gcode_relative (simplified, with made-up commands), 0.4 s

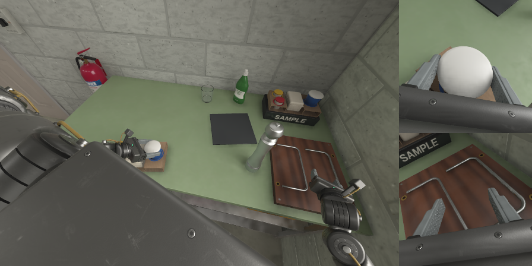R 583 -272 121, 87 -5 -48, -5 -100 0, 71. L 325 435 102, 76 -31 -57, -38 -92 0, 77. Base. Head 32 52. Camera 114 41 713, 52 33 -79, 53 -85 0

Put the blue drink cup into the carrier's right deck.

T1 G91 G1 X0.0 Y0.0 Z0.0 A0.0 B0.0 C0.0 S71.7
T2 G91 G1 X1.2 Y0.0 Z-4.3 A0.0 B0.0 C0.0 S73.8
